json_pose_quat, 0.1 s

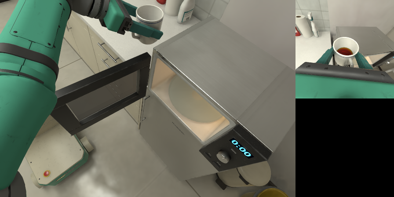R 230 612 1232, 26 82 -51, 96 -30 0, 79. Camera 548 283 1556, -33 38 -86, 65 75 9
{"arm": {"position": [0.230, 0.612, 1.232], "rotation": [0.294, -0.699, -0.515, -0.400], "gripper": 0.079}}

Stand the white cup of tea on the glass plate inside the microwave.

{"arm": {"position": [0.276, 0.590, 1.230], "rotation": [0.311, -0.678, -0.537, -0.393], "gripper": 0.070}}
